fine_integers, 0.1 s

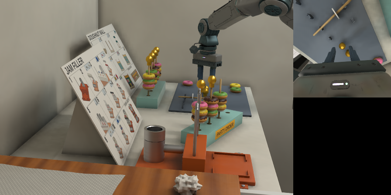R 513 -192 69, 0 -1 -100, 69 -72 0, 43. Base. Camera 923 1522 485, -9 -96 -27, -100 9 2
51340,-19234,6900,29113,11658,-33,4259,0,0,0

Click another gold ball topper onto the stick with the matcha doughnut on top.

51346,-19228,6192,29116,11655,-30,4260,-19,3,-1
